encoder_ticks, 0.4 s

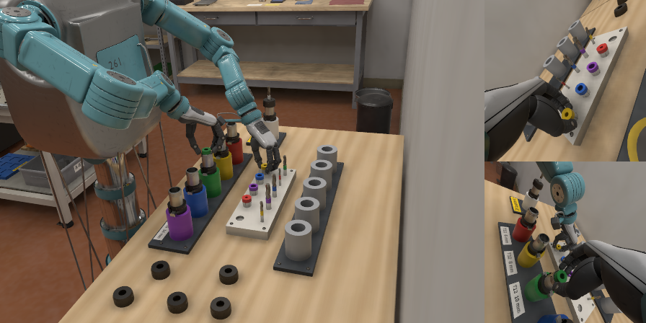R joints 75 23 -111 125 23 -70 84, 322 4 154, 1 0 -100, 82 57 1, 27, tips 15 26 124, 23 68 125, 6 69 125. L joints 46 37 -81 95 24 -46 48, 453 125 48, 0 0 -100, -89 45 0, 19, tips 15 -30 124, 23 -63 125, 7 -64 125. Torso joints 476. Base. Camera 805 -1008 702, -31 83 -47, 95 32 -6
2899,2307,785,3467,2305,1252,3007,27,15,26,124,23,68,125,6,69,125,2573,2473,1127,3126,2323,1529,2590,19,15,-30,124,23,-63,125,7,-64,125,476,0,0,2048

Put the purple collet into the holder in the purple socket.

2931,2308,795,3480,2340,1248,3007,35,15,22,124,23,72,125,6,72,125,2587,2489,1131,3166,2339,1502,2588,4,15,-36,123,23,-60,124,6,-61,124,476,0,0,2048
